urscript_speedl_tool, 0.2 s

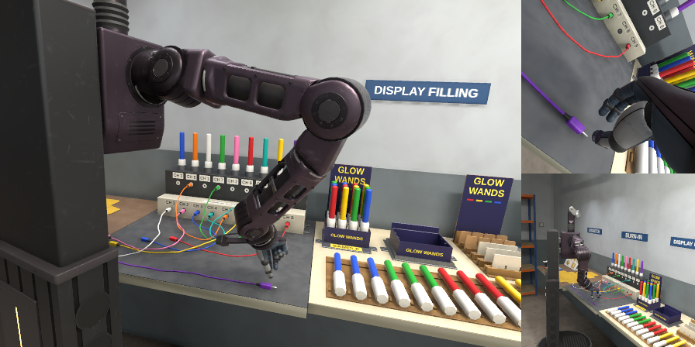R 45 368 635, 25 97 2, 21 -8 97, 19, tips 13 23 105, 20 55 105, 5 55 105, -8 34 56, -18 32 50. Base. Camera 421, 1 20 98, 100 -5 0

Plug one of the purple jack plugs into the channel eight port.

speedl(in_tool([0.023, -0.004, 0.026, 0.00, 0.00, 0.00]), a=5)
rq_move(194)
set_thumb([0.000, 0.000, 0.000])
set_index([0.000, 0.000, 0.000])
set_middle([0.000, 0.000, 0.000])
set_ring([0.000, 0.000, 0.000])
set_little([0.000, 0.000, 0.000])
set_base([0.000, 0.000, 0.00])
